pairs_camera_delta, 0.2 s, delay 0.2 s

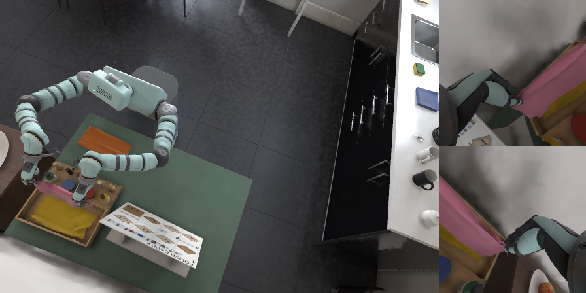R -769 145 1123, -23 53 81, -30 75 -58, 0, tips 10 30 105, 18 40 105, 6 43 105. L -574 225 1125, -24 54 81, 30 -75 59, 0, tips 12 -31 106, 17 -45 106, 2 -43 107. Base. Camera 2214, 19 -41 -89

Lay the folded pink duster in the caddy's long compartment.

R: position x=-10 y=+20 z=+44 rotation rx=+0.5 ry=+0.1 rz=+0.1 thumb thumb_x=+6 thumb_y=+31 thumb_z=-15 index index_x=-2 index_y=-17 index_z=-9 middle middle_x=-1 middle_y=-8 middle_z=-4 | L: position x=-9 y=+20 z=+44 rotation rx=+0.7 ry=+0.3 rz=+0.0 thumb thumb_x=+4 thumb_y=-33 thumb_z=-16 index index_x=-1 index_y=+21 index_z=-10 middle middle_x=+2 middle_y=+13 middle_z=-7
